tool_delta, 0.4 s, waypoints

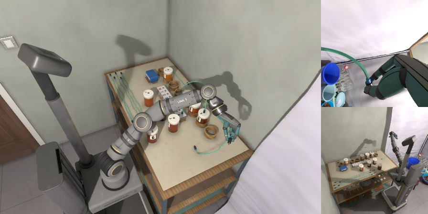R 297 705 480, -2 83 -56, 84 -29 -46, 4, tips 11 26 105, 13 47 106, 5 38 53. Base. Camera 1187, 0 73 68, 100 0 0

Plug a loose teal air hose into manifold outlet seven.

R497504500501501503496t502514496i502487495m500500500 B500500500
